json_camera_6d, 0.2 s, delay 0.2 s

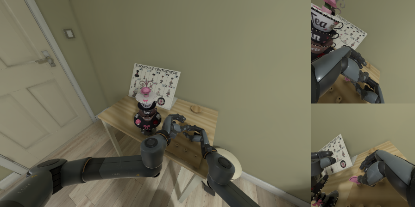R 176 155 577, -69 -12 71, 66 -51 55, 20, tips 17 29 123, 25 65 124, 6 65 125, -13 40 67. L 137 93 494, 89 9 45, 28 66 -70, 20, tips 17 -29 123, 25 -65 125, 6 -66 125, -13 -40 67. Base. Head -6 39. Camera 1298, 0 -78 -62
{"right": {"position": [0.176, 0.155, 0.577], "rotation": [-0.294, -0.854, -0.430, 0.660, -0.506, 0.555], "gripper": 0.020, "thumb": [0.017, 0.029, 0.123], "index": [0.025, 0.065, 0.124], "middle": [0.006, 0.065, 0.125], "ring": [-0.013, 0.040, 0.067]}, "left": {"position": [0.137, 0.093, 0.494], "rotation": [0.359, -0.747, -0.560, 0.283, 0.659, -0.697], "gripper": 0.020, "thumb": [0.017, -0.029, 0.123], "index": [0.025, -0.065, 0.125], "middle": [0.006, -0.066, 0.125], "ring": [-0.013, -0.040, 0.067]}, "base": [0.000, 0.000, 0.000], "head": [-0.112, 0.673]}

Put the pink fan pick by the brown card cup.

{"right": {"position": [0.168, 0.155, 0.587], "rotation": [-0.295, -0.851, -0.434, 0.656, -0.511, 0.555], "gripper": 0.020, "thumb": [0.017, 0.029, 0.124], "index": [0.025, 0.065, 0.124], "middle": [0.006, 0.065, 0.125], "ring": [-0.013, 0.040, 0.067]}, "left": {"position": [0.137, 0.093, 0.494], "rotation": [0.359, -0.746, -0.561, 0.282, 0.660, -0.697], "gripper": 0.021, "thumb": [0.017, -0.028, 0.123], "index": [0.025, -0.065, 0.125], "middle": [0.006, -0.065, 0.125], "ring": [-0.013, -0.040, 0.067]}, "base": [0.000, 0.000, 0.000], "head": [-0.112, 0.673]}
